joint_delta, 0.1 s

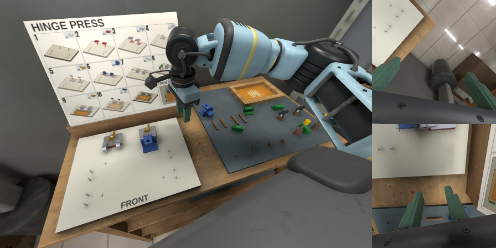R joints 122 38 -85 103 -86 96 -27, 505 -167 103, 0 0 -100, 100 4 0, 36. L joints 152 63 -94 117 -64 106 -99, 399 308 241, -1 0 -100, -42 91 0, 110. Torso joints 377. Base. Head -25 48. Camera 196 -33 427, 61 -28 -74, -42 -91 0

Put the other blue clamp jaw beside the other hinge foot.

R498560503522500504692500 L501500501500501501500500 B500500500
